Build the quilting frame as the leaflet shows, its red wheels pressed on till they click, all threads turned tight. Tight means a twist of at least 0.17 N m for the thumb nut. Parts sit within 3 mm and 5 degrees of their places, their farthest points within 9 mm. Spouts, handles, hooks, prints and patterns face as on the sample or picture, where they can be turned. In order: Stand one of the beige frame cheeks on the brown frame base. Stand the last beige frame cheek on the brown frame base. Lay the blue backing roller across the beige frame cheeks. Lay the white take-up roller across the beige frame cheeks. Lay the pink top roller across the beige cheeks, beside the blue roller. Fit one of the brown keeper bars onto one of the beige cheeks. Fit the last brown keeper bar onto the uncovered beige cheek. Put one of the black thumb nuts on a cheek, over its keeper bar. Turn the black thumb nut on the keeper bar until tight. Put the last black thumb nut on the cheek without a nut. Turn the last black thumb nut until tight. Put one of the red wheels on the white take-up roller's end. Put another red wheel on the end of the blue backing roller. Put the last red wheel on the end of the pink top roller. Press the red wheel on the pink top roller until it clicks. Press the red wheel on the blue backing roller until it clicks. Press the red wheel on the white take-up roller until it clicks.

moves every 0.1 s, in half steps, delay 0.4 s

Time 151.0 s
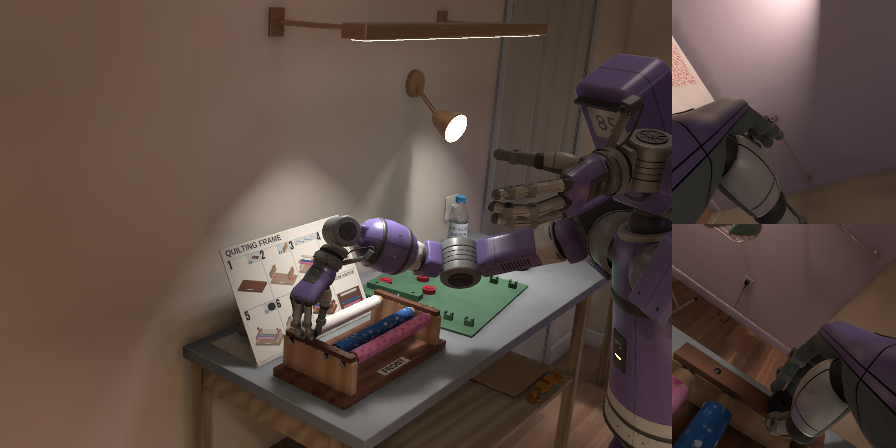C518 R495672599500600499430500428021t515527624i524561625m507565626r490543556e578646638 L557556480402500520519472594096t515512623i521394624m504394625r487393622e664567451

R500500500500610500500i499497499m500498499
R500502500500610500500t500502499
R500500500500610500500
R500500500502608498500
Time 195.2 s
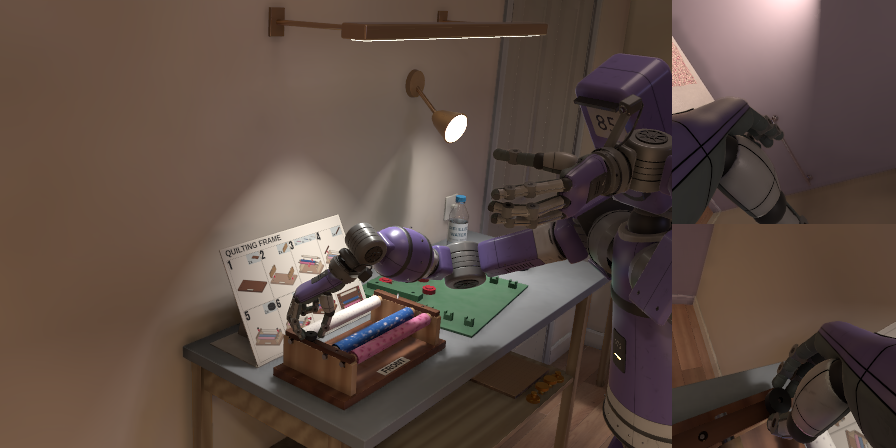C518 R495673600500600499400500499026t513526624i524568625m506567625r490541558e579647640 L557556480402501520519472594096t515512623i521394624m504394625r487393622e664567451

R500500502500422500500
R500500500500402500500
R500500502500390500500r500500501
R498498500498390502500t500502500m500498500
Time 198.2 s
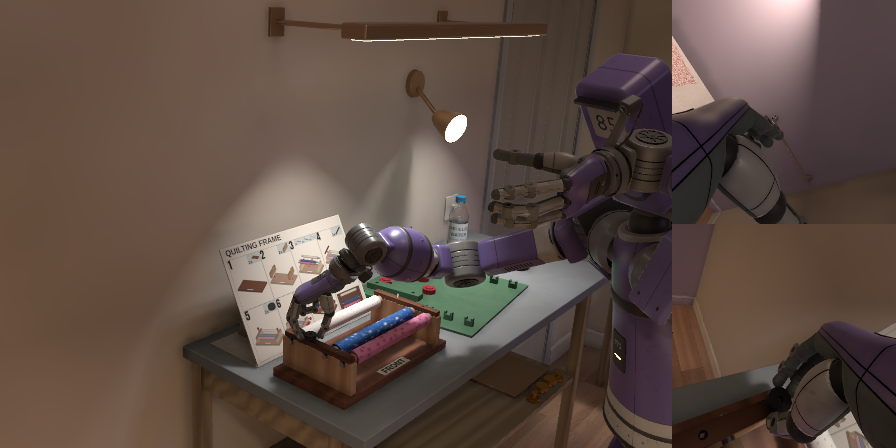C518 R495673599500600499400500499026t514527624i524570625m506566625r490541558e579647641 L557556480402501520519472594096t515512623i521394624m504394625r487393622e664567451

R500502502500432500500
R500500502500418500500
R498498502500412500500r500500501
R498498500500420500500
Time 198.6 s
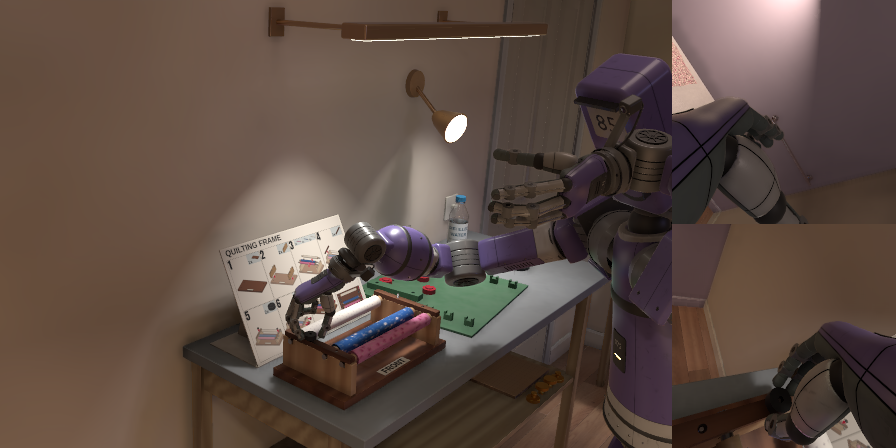C518 R495673599500600500402500482028t515525624i524569625m506568625r490540564e580646642 L557556480402501520519472594096t515512623i521394624m504394625r487393622e664567451

R500498500498434502500
R500500498498458502500
R500500500500480500500
hold
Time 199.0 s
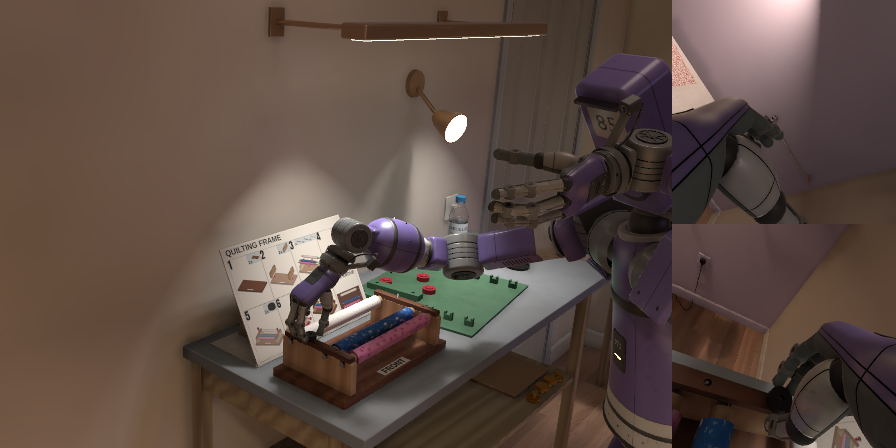C518 R495673600501600500428500431028t515525624i524569625m506568625r490540566e578641642 L557556480402500520519472594096t515512623i521394624m504394625r487393622e664567451

hold
R500500500500500500500t500505500i500495500m500496500
hold
Ri500495500m500496500
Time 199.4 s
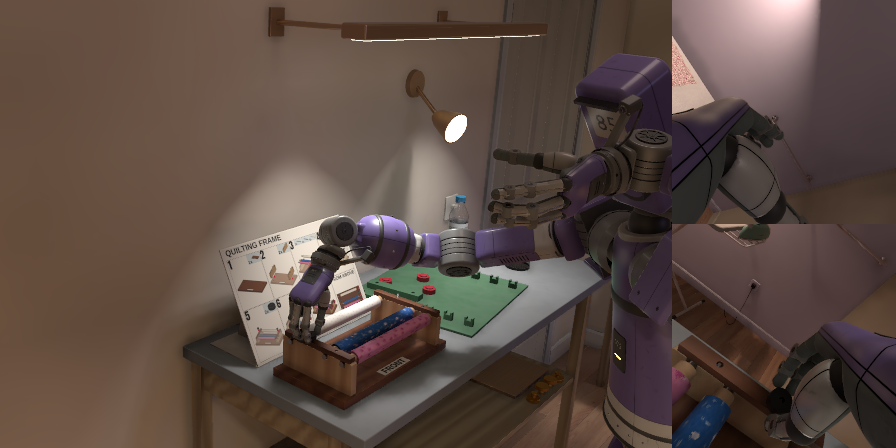C518 R495673599500600499442499418028t515525624i524569625m506568625r490540566e576639640 L557556480402501520519472594096t515512623i521394624m504394625r487393622e664567451

Rt500504500i500495500m500501500
Rt501511497i499494498m500495498r500500499
Rt502524491i498489496m500488495r500500497
Rt503527489i497487495m500486494
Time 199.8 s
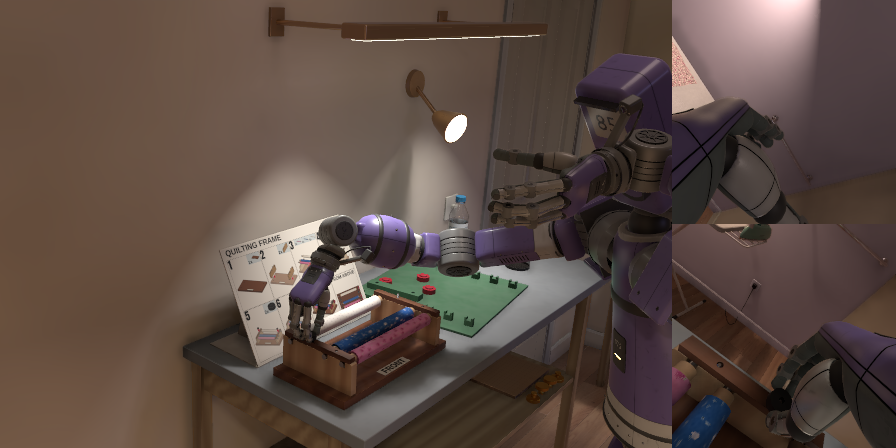C518 R495673599500600499442499418021t515529625i524564626m506566625r490540566e576639640 L557556480402501520519472594096t515512623i521394624m504394625r487393622e664567451

R500500502t502523491i498488496m499488495r500500497
Rt502522492r500500497
Rr500500497
R500500500500510500500i497488496r500500497
R500500500500528500500
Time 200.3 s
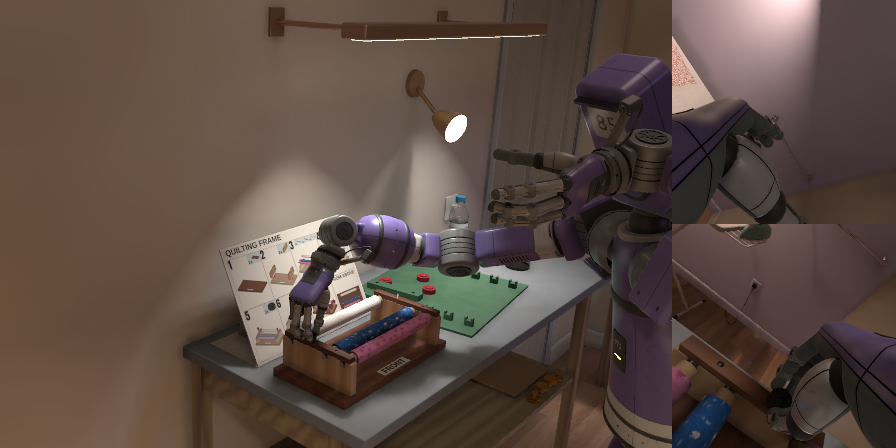C518 R495673599500600499442499418017t515532624i524563625m506565625r490540563e576639640 L557556480402501520519472594096t515512623i521394624m504394625r487393622e664567451

R500500500500544500500r500501497
R498500500500550500500t503524490i497487495
R498500502500552500500t506527488i497485494m500486494e513508517
R498500502500552500500t508530487i497484494m500484494r499501499
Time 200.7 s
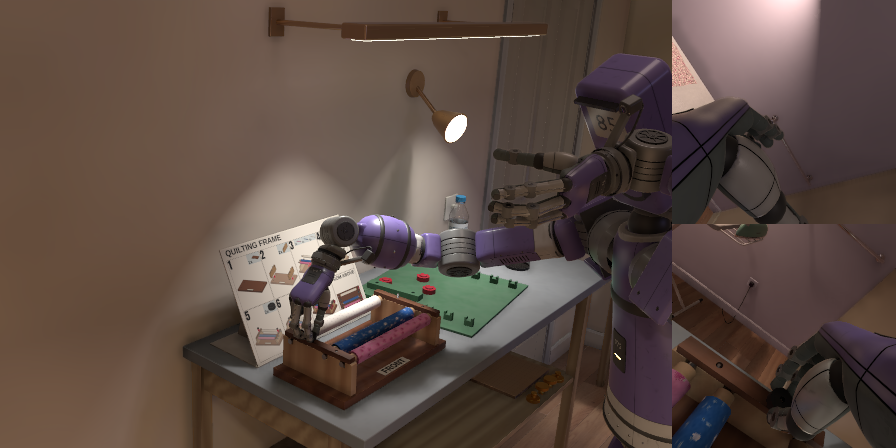C518 R495673599500600499435500424017t514532624i524563625m505564624r490541559e577641641 L557556480402500520519472594096t515512623i521394624m504394625r487393622e664567451

R498500504502554500500t510531486m500484493
R496500504502554500500r500501499
R496500506500544500500
R498498506500524500500
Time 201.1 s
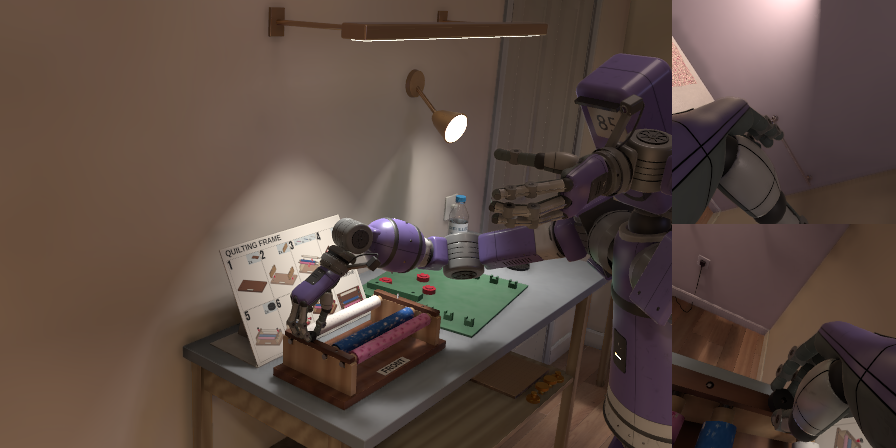C518 R495673599500600499413500450016t510532623i524562625m505565625r490542557e580643645 L557556480402500520519472594096t515512623i521394624m504394625r487393622e665567451

Rt513529487i497487495m500485493
Rt514528488
Rt514527489m500486494
R500500500500500500500i496488495
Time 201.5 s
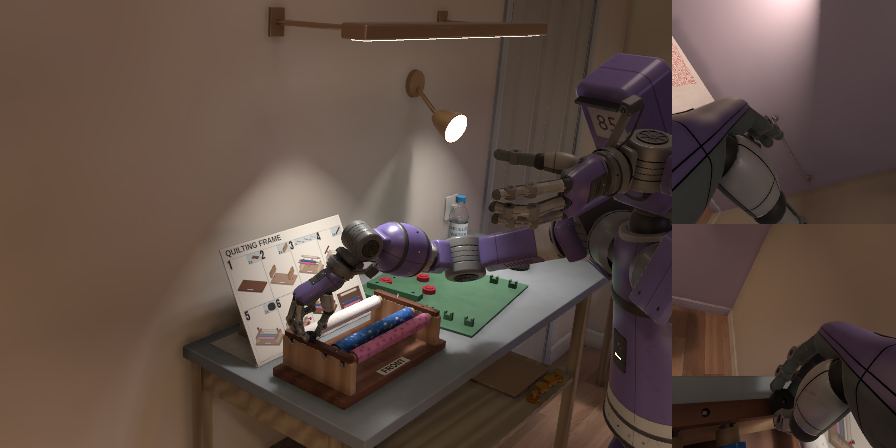C518 R495673599500600499403500476015t509533623i525561625m505565625r490543556e580645644 L557556480402500520519472594096t515512623i521394624m504394625r487393622e664567451

Rt514527489
hold
hold
Rt510518494i498491497m501491496
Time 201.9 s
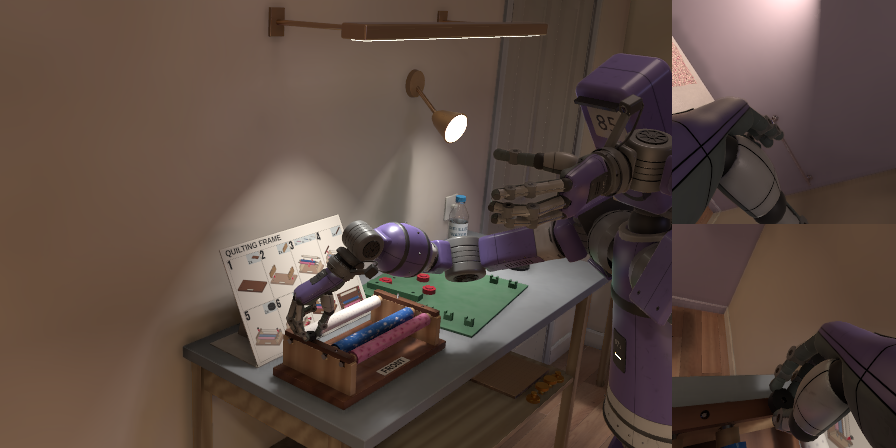C518 R495673599500600499403500476015t510533623i525561625m505565625r490543556e580645644 L557556480402500520519472594096t515512623i521394624m504394625r487393622e664567451

R498500504500504500500t502504499i499498499m500498499
Rt500499500i500501500m500501500
R498500504t500499500i500501500
Rt501499500i500502500m500502500
Rt501498500i500502500m500502500
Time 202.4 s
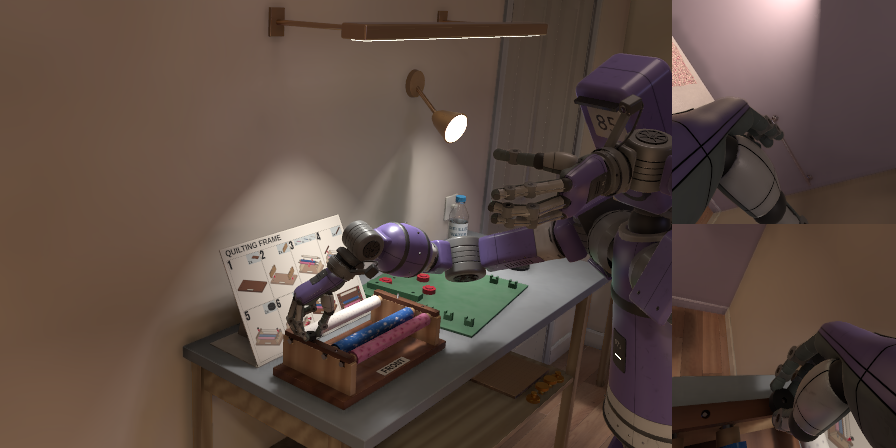C518 R495673599500600499403500476017t509531623i525562625m505565625r490543556e580645644 L557556480402501520519472594096t515512623i521394624m504394625r487393622e664567451

Rt502493500i499506500m500506500r500499502
Rt504493500i499507500m501504500r500499505
Rt504496500i499504500m501501500r500499506
Rt503499501r500499506
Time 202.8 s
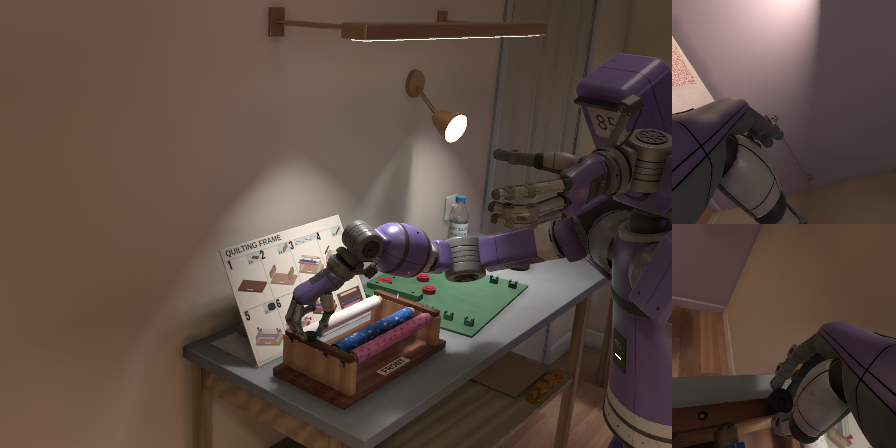C518 R495673600500600499403500477022t510529624i525565625m505567625r490543556e580645644 L557556480402501520519472594096t515512623i521394624m504394625r487393622e664567451

Rr500499505
hold
hold
Rm500500501r500500501
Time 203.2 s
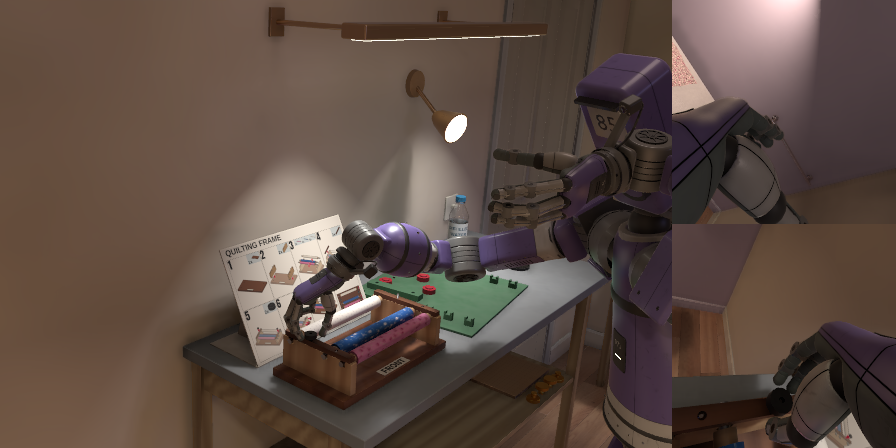C518 R495673600500600499403500477032t514523624i524570625m506570625r490541562e580645644 L557556480402501520519472594096t515512623i521394624m504394625r487393622e664567451

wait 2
R500474500
R500448500
R500434500
R500444500
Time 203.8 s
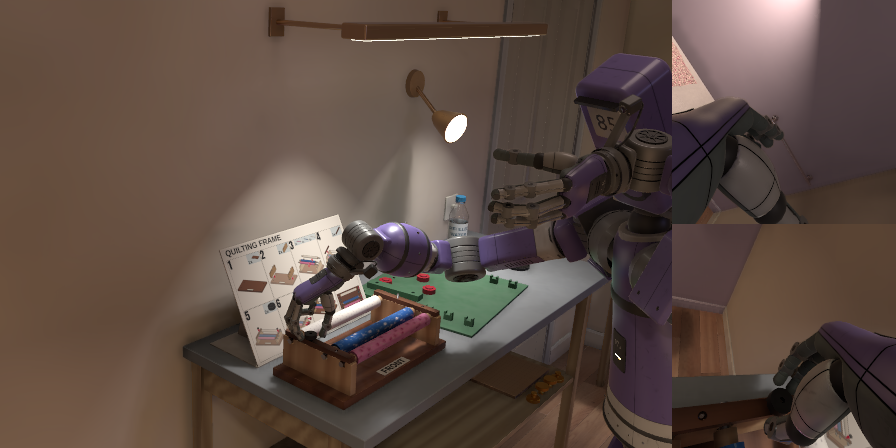C518 R495673599500600499403500477032t514523625i524570625m506570626r490541566e580645644 L557556480402501520519472594096t515512623i521394624m504394625r487393622e664567451

R500466500
hold
R500500500
hold
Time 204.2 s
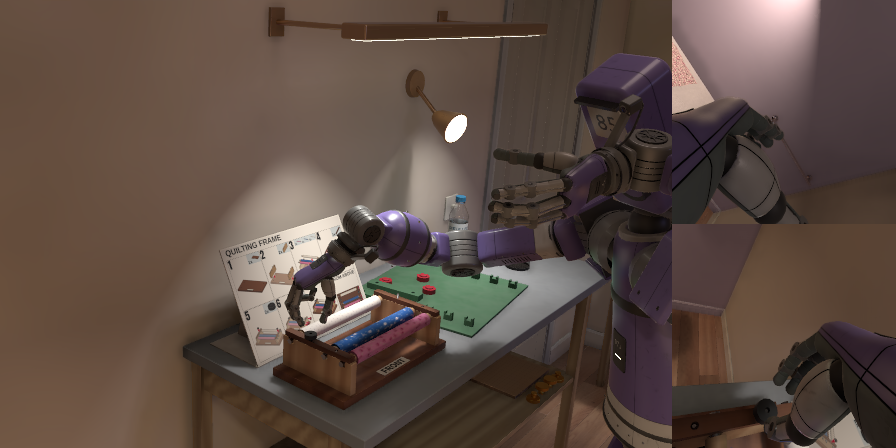C518 R495662599500600499403500477032t514523625i524570625m506570626r490541566e578640644 L557556480402500520519472594096t515512623i521394624m504394625r487393622e664567451

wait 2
B499499500
B495495500
B489490500
B483484500
B478478500
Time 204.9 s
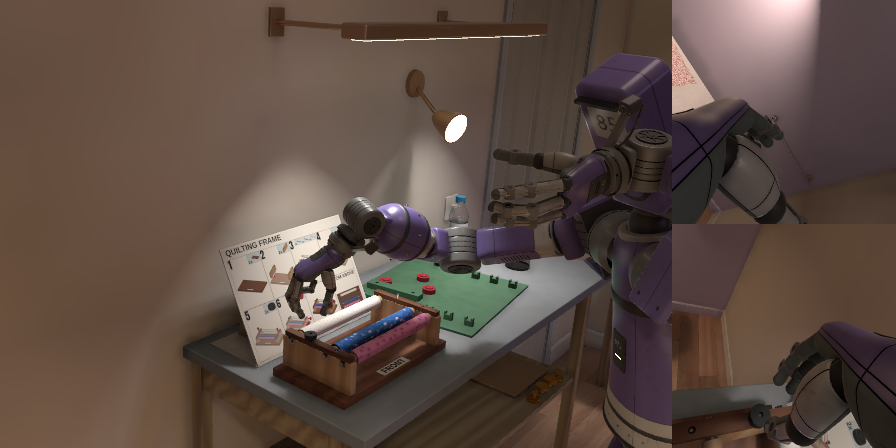C518 R495660599500600499403500477032t514523625i524570625m506570626r490541566e577639644 L557556480402501520519472594096t515512623i521394624m504394625r487393622e665567452

B473473501
B470470501
B467467501
B463464500
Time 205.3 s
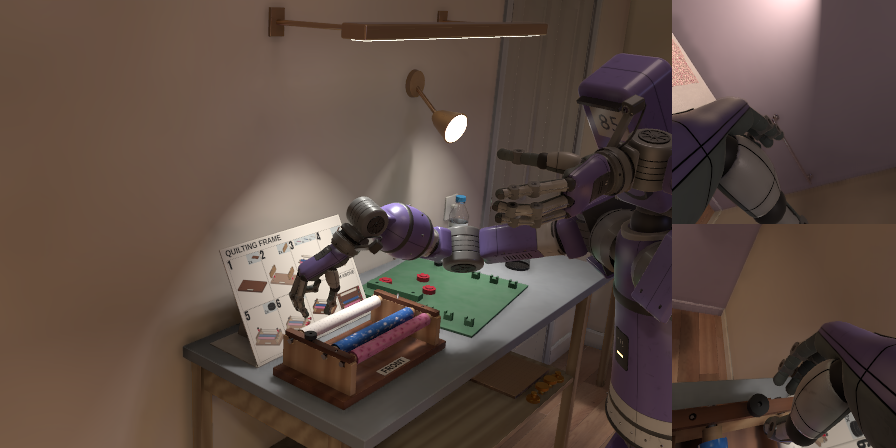C518 R499660604500600499403500477032t514523625i524570625m506570626r490541566e583639650 L561556484402501520519472594096t515512623i521394624m504394625r487393622e670567458

B461462500
B461462501
B461461501
B461462501
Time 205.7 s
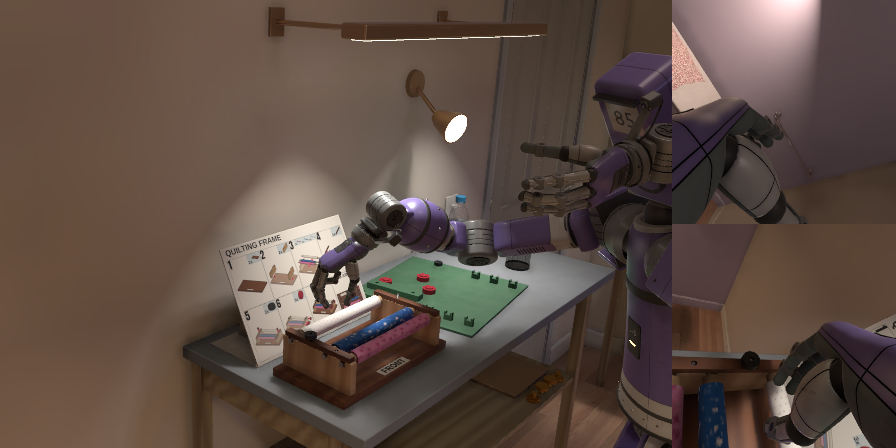C518 R511660617500600499403500477032t514523625i524570625m506570626r490541566e595639664 L573556498402501519518472594096t515512623i521394624m504394625r487393622e683567472

B463464500
B467467500
B470470500
B473474501
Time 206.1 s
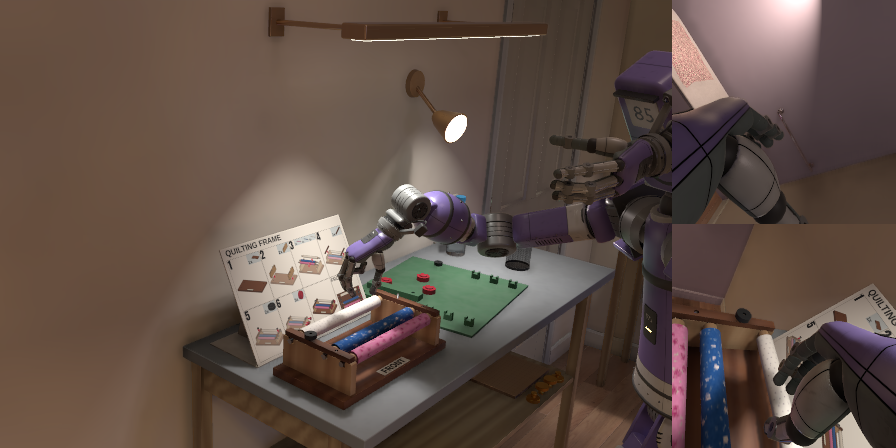C518 R526660634500600499403500477032t514523625i524570625m506570626r490541566e610639681 L588556515402501519518472594096t515512623i521394624m504394625r487393622e698567489

B478479501
B484484500
B490490500
B495495500
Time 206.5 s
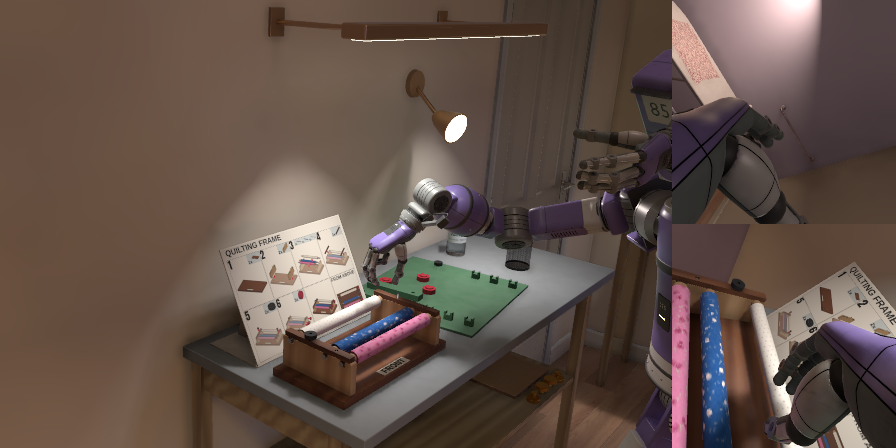C518 R538660649500600499403500477032t514523625i524570625m506570626r490541566e622639695 L601556530402501519518472594096t515512623i521394624m504394625r487393622e710567503

hold
hold
hold
hold
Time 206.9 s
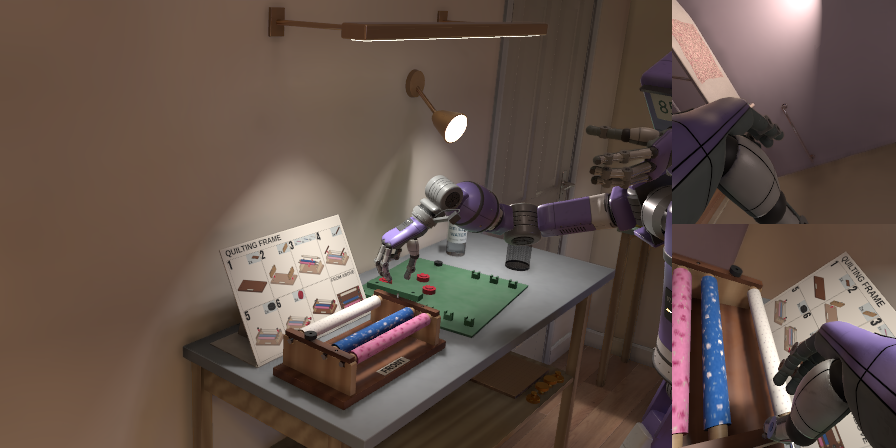C518 R544660655500600499403500477032t514523625i524570625m506570626r490541566e626639700 L607556536402500519518472594096t515512623i521394624m504394625r487393622e714567508

hold
R499492534500502500500t501499500i500501501m500501500
R499488570500504500500
R500492610500508500500
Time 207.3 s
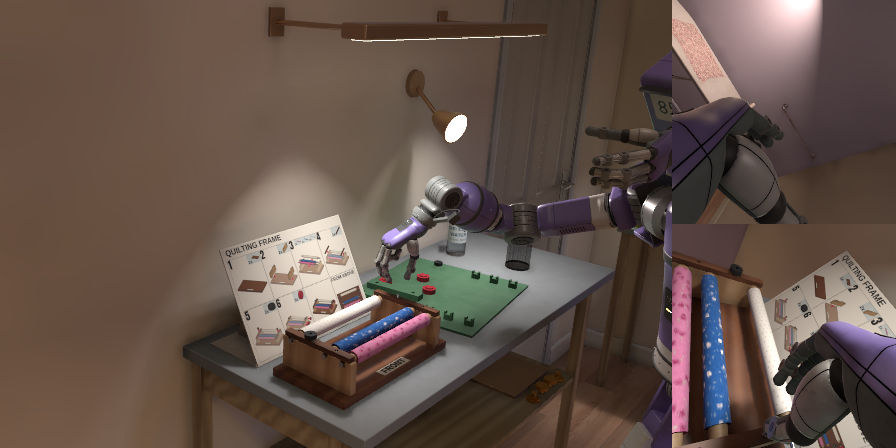C518 R544660655500600499403500477032t514523625i524570625m506570626r490541566e626639700 L606556536402501519518472594096t515512623i521394624m504394625r487393622e714567508

R502506629500508500500
R508514641500510500500
R510518637500510500500
R516522636500510500500
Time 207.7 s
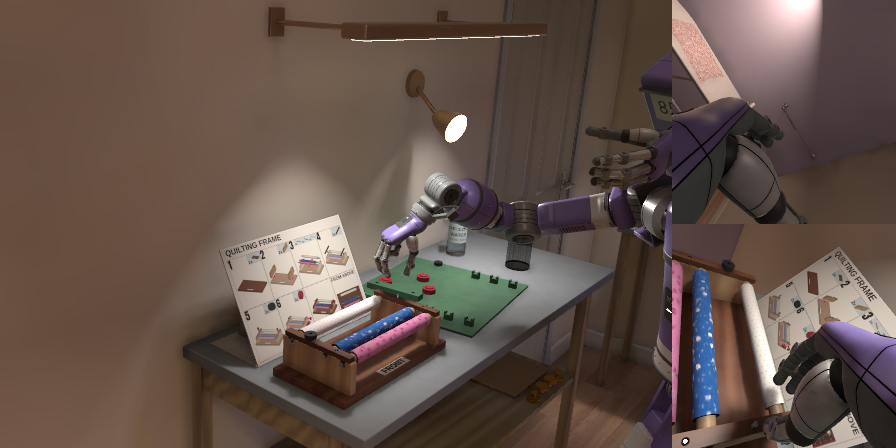C518 R544659664500600499402500479034t515522625i524571626m506571626r490541566e629638706 L606556536402500519518472594096t515512623i521394624m504394625r487393622e714567508

R520524638500508500500
R528526638502508500500
R532526635502510500500
R538528629500510500500e553486546
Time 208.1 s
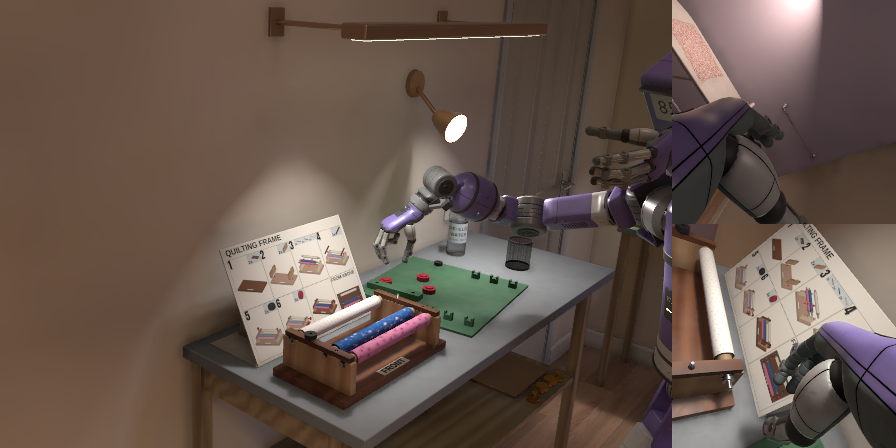C518 R545661692500600499401500485034t515522625i524571626m506571626r490541566e638638718 L606556536402501519518472594096t515512623i521394624m504394625r487393622e714567508

R546530630500510500500
R553530624500510500500
R557532623500510500500
R563534623500510500500
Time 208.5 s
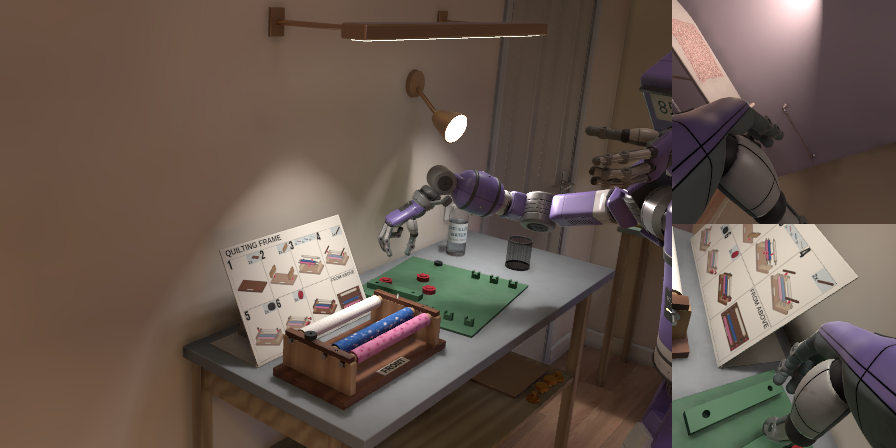C518 R551667720500600499400500492034t515522625i524571626m506571626r490541566e649636727 L606556536402500519518472594096t515512623i521394624m504394625r487393622e714567508

R569536619502508498500
R576536614502508498500
R578538610500510500500
R580540606500510500500
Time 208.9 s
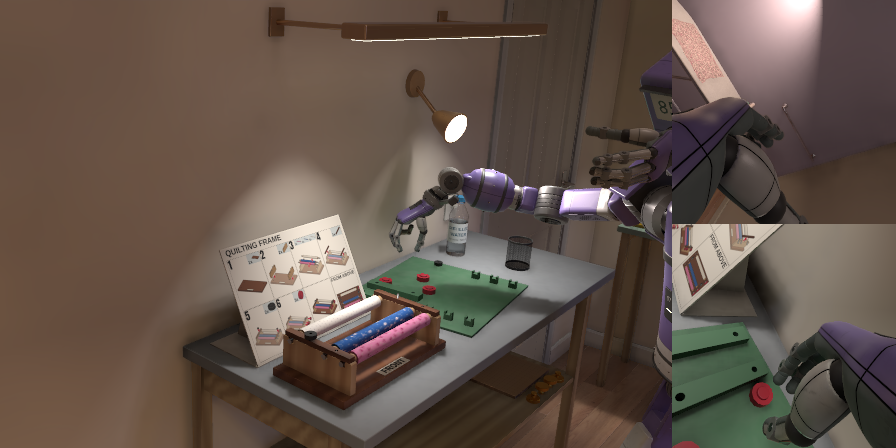C518 R562673746499600499400499499034t515522625i524571626m506571626r490541566e660634735 L606556536402501519518472594096t515512623i521394624m504394625r487393622e714567508

R579544600500510500500
R562540577502508500500
R539532547
R518520521
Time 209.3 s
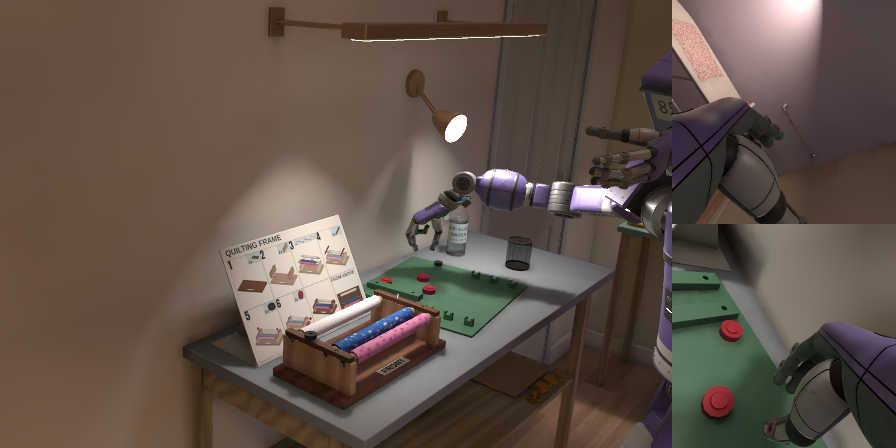C518 R577681769500600499400500505034t515522625i524571626m506571626r490541566e669631739 L606556536402500519518472594096t515512623i521394624m504394625r487393622e714567508

hold
hold
hold
hold
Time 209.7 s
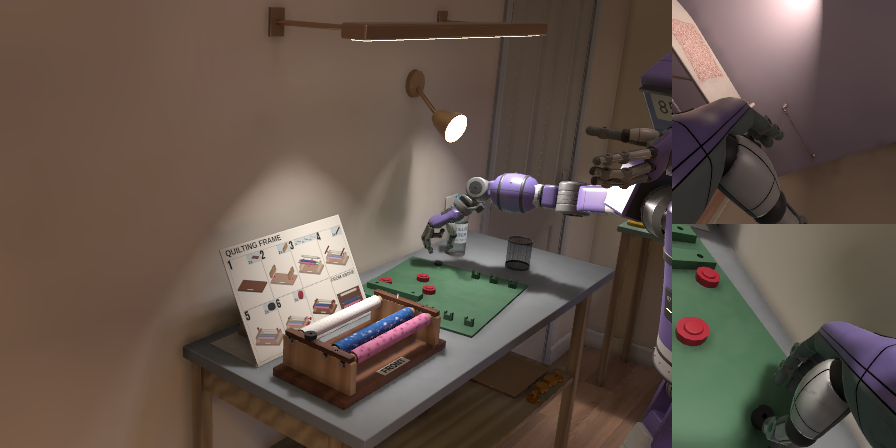C518 R589688783499600500400499509034t515522625i524571626m506571626r490541566e672632740 L607556536402500519518472594096t515512623i521394624m504394625r487393622e714567508

R496520496500502498500
R494538494
R496546494
R498536500
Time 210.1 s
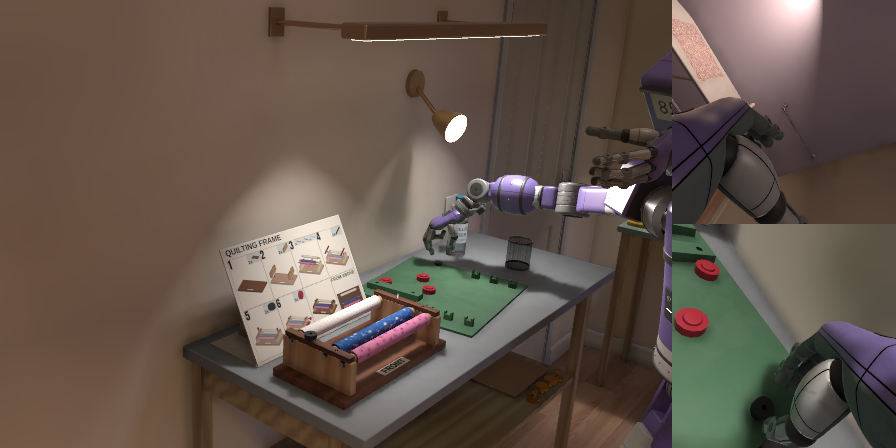C518 R589689783499600500400499509034t515522625i524571626m506571626r490541566e672632740 L606556536402500519518472594096t515512623i521394624m504394625r487393622e714567508

R500522500
hold
R500500500
Rt500504500i500495500m500496500
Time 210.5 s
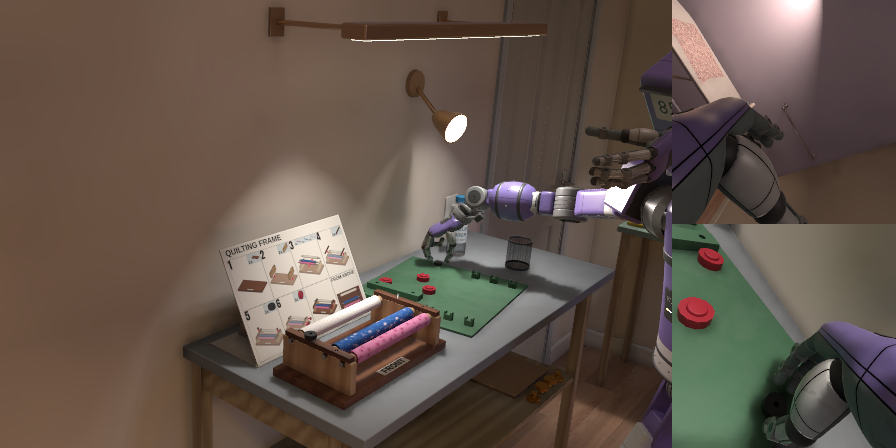C518 R588696782500600500401500510034t515522625i524571626m506571626r490541566e669636738 L606556536402501519518472594096t515512623i521394624m504394625r487393622e714567508

Rt500506500i500493500m500494500
Ri499493500m500494500
Rt500505500i499493500m500494500
Rt500505500i500493500m500494500
Rt500500499i500498499m500494499
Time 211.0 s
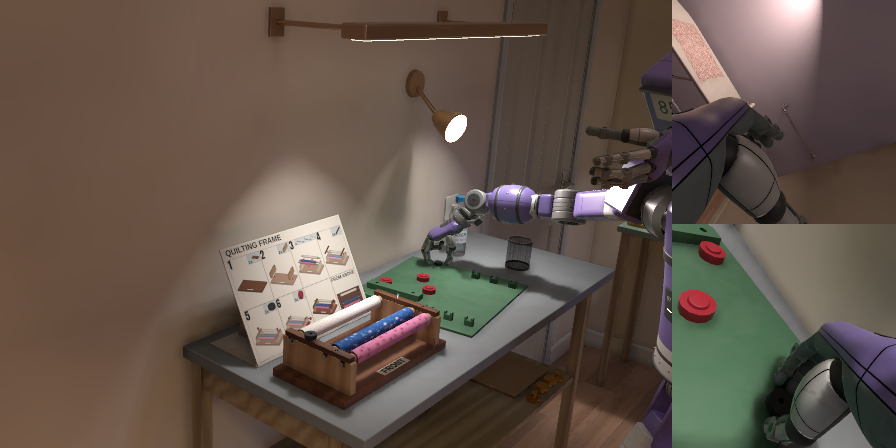C518 R588697782500600500400500510030t515524625i524569626m506569626r490541566e669637737 L606556536402500519518472594096t515512623i521394624m504394625r487393622e714567508

Rt500505498i499496498m500498498
Rt501512497i499494498m500497498r500500498
Rt501516496i499493498m500497498r500500497
Rt501512497i499494498r500500497
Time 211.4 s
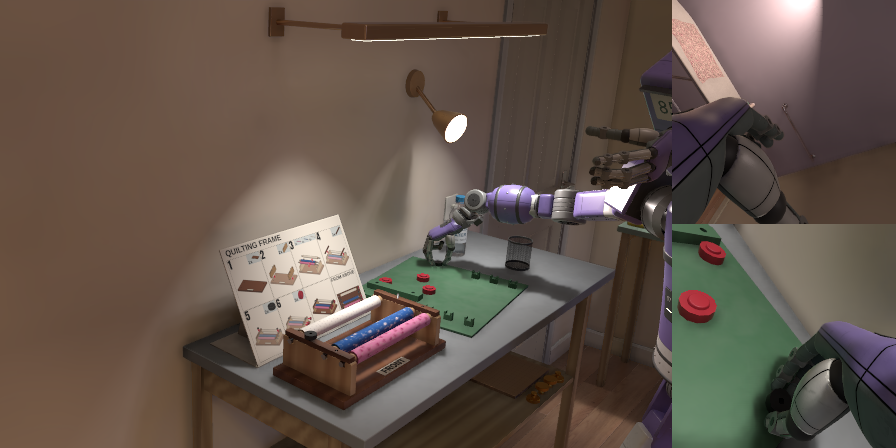C518 R588697782500600500401500510020t515527625i524562627m506562626r490541566e669637737 L606556536402501519518472594096t515512623i521394624m504394625r487393622e714567508

R500498500i499493498r500500497
R500486500r500500497
R500472500r500500497
R500454500
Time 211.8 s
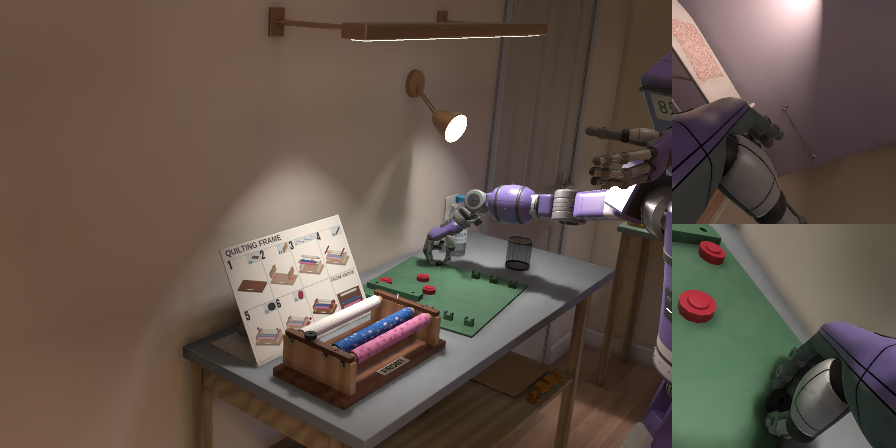C518 R588697782500600500400500510019t515528624i524562626m506562625r490541564e669637737 L606556536402501519518472594096t515512623i521394624m504394625r487393622e714567508

R500448500r500501497
R500460502
hold
Rt502511498r500501498
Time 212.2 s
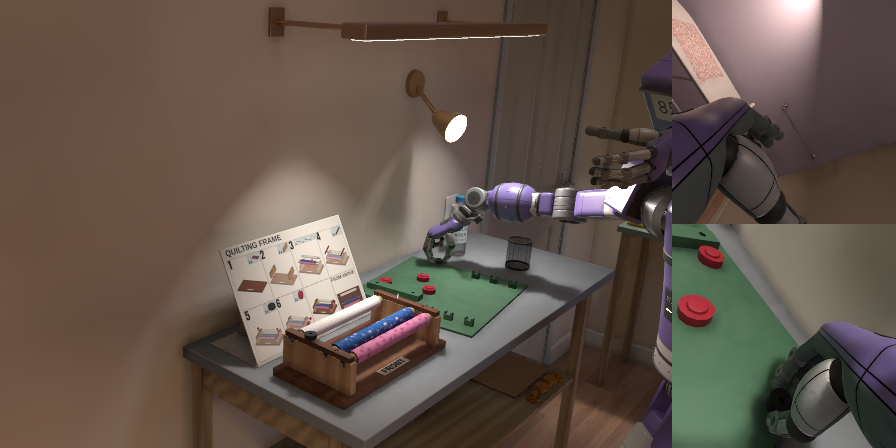C518 R588694782500600500401500510019t515528624i524562626m506562625r490541560e671634739 L606556536402500519518472594096t515512623i521394624m504394625r487393622e714567508

hold
R498496494498498500500
R490480471498492500500e508484507
R478464440500482500500
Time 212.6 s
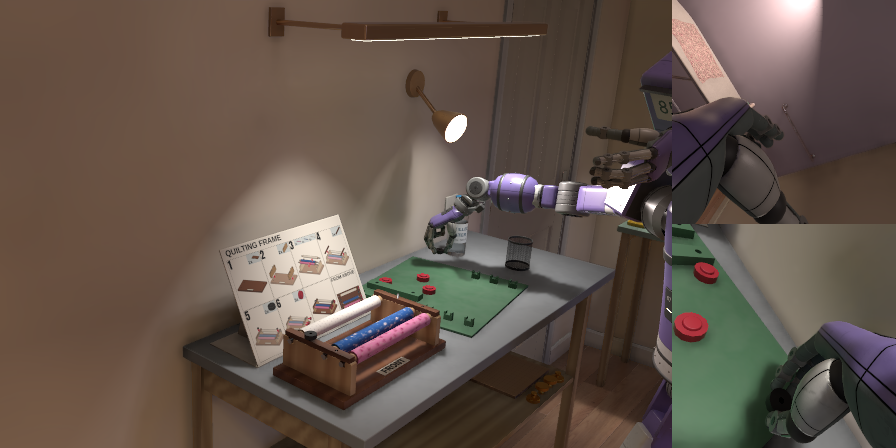C518 R588687783500600500400500510019t515528624i524562626m506562625r490542557e672632740 L606556536402501519518472594096t515512623i521394624m504394625r487393622e714567508

R469458407500474500500
R459460381498470502500
R456464368498468502500t502512497i498492498r500501500
R454470366498468500500t502514496i498491497m500495498
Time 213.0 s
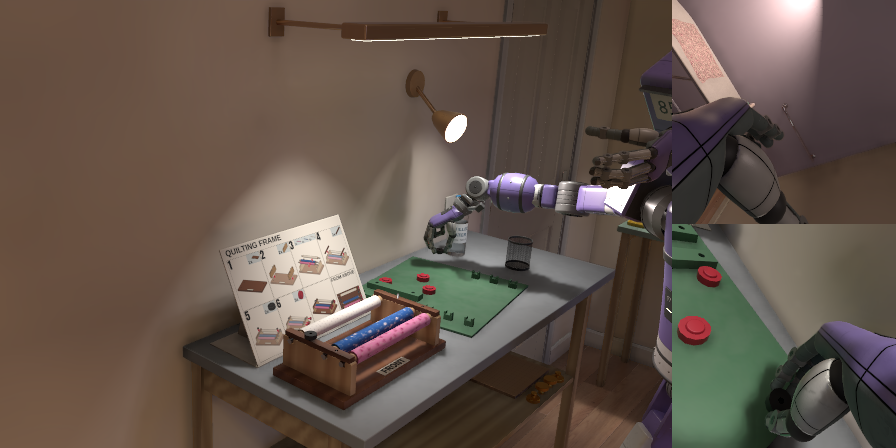C518 R587685779500600499400500506019t515528625i524562626m506562625r490542556e673629741 L606556536402501519518472594096t515512623i521394624m504394625r487393622e714567508

R454472366498466500500t502515496m500494498
R454474368498468502500
R454476366498466502500
R454478366498468502500
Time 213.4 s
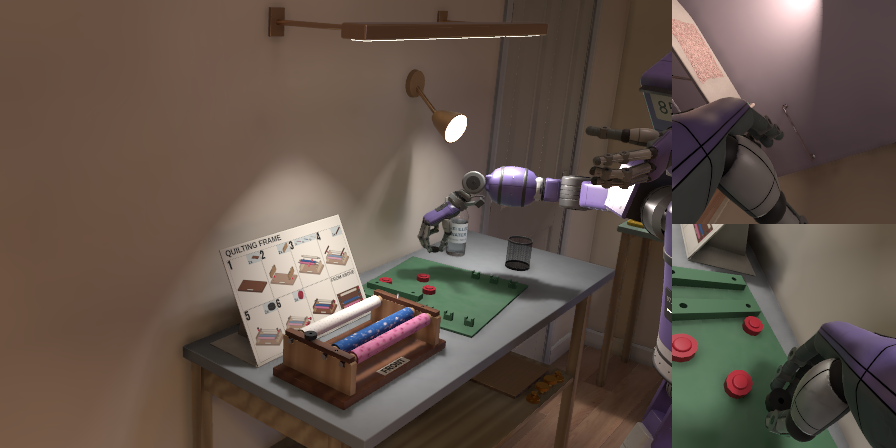C518 R579677755500600500401500485019t516528625i524562626m506562625r490543556e672629741 L606556536402500519518472594096t515512623i521394624m504394625r487393622e714567508

R454480366498468500500
R452480364498468500500
R452482366498466502500
R454484366498466502500
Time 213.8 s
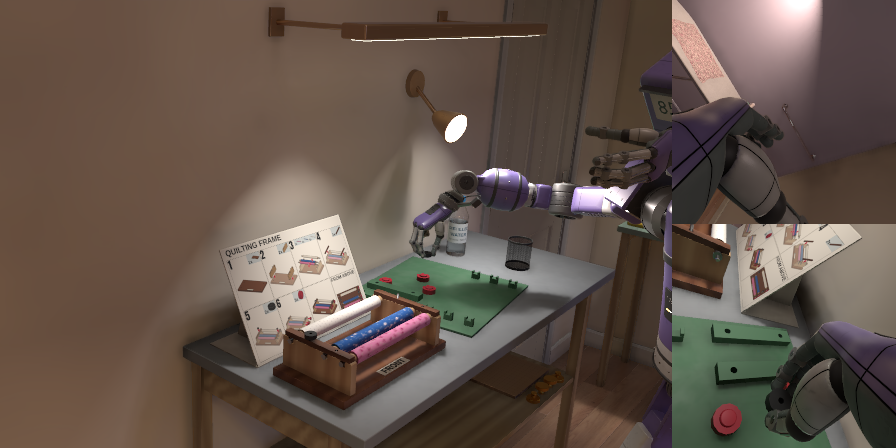C518 R569672728500600499407499462018t516528625i524562626m506561625r490543556e662635735 L606556536402501519518472594096t515512623i521394624m504394625r487393622e714567508

R454488366498468502500
R454488366500468502500
R454492364498468502500
R455496372498470502500
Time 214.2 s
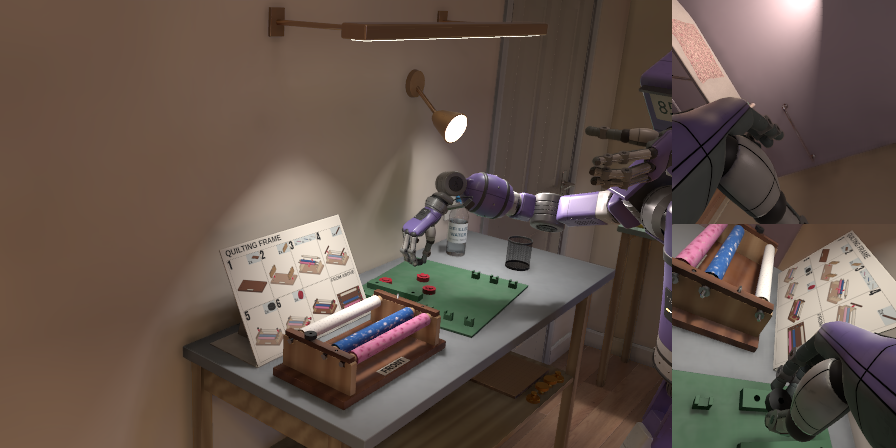C518 R560668700500600498419498442018t516528625i524562626m506561625r490543556e646640724 L606556536402501519518472594096t515512623i521394624m504394625r487393622e714567508

R465506399500476500500
R479512434500484500500
R490510469500492502500
hold
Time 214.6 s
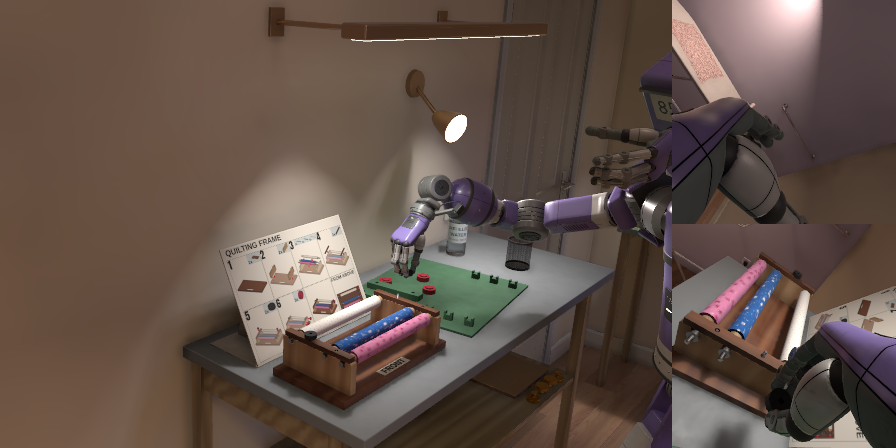C518 R550666672500600497434497425018t516528625i524562626m506561625r490543556e631640707 L606556536402501519518472594096t515512623i521394624m504394625r487393622e714567508

hold
hold
hold
R498504502500500498500
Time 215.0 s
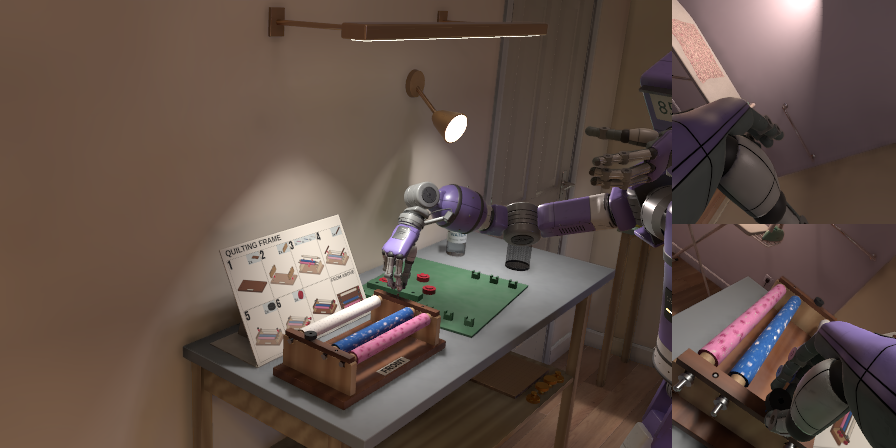C518 R546668660499600497442497418018t516528625i524562626m506561625r490543556e626639700 L606556536402501519518472594096t515512623i521394624m504394625r487393622e714567508

R496510502502500496500
R496512502504500494500
R496508500
R498506500
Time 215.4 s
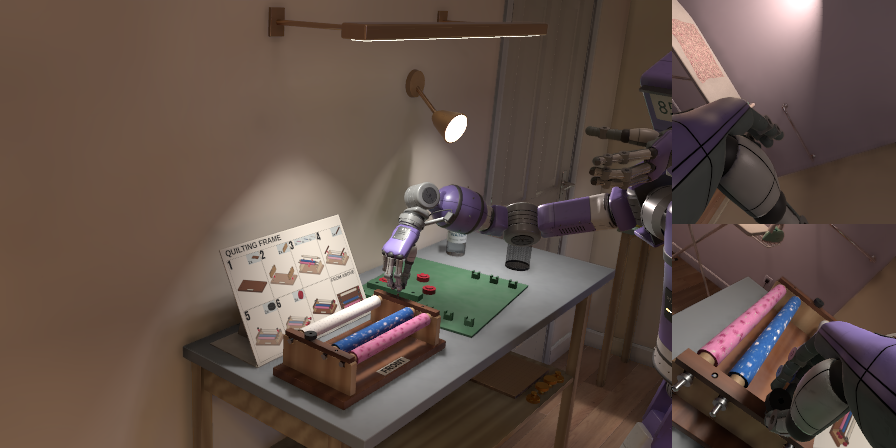C518 R546668660500600497442497418018t516528625i524562626m506561625r490543556e626639700 L606556536402501519518472594096t515512623i521394624m504394625r487393622e714567508

R500506500
R500508500
R500508500
R500508500t501515495m500495498
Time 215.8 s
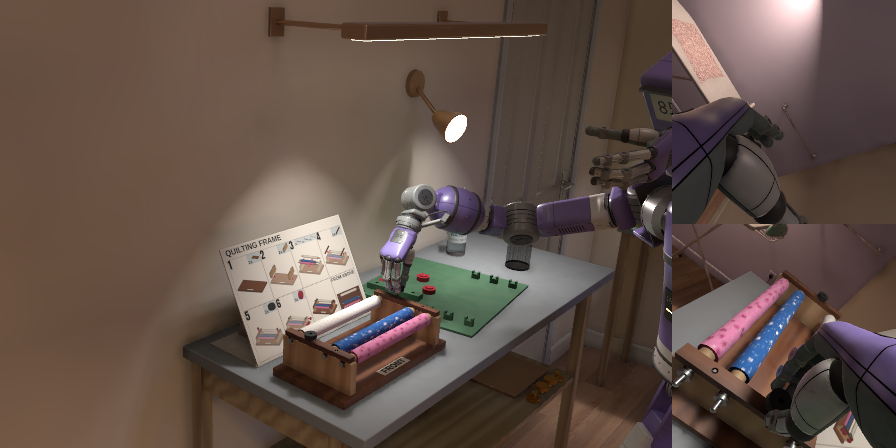C518 R545670660502600499442500418018t516528625i524562626m506561625r490543556e625639698 L606556536402501519518472594096t515512623i521394624m504394625r487393622e714567508

R500508500
R500506502
hold
R500502500
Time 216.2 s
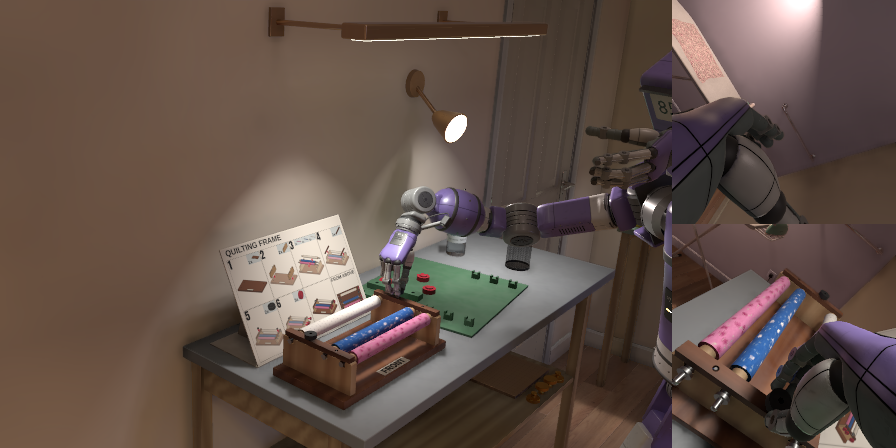C518 R545671660502600499442500418018t516529624i524562626m506562625r490543556e625639698 L606556536402501519518472594096t515512623i521394624m504394625r487393622e714567508

hold
hold
R502500500502500502500t501510497i499493498m500496498e503496508
R504500498502502504500t500503500i500498500m500499500
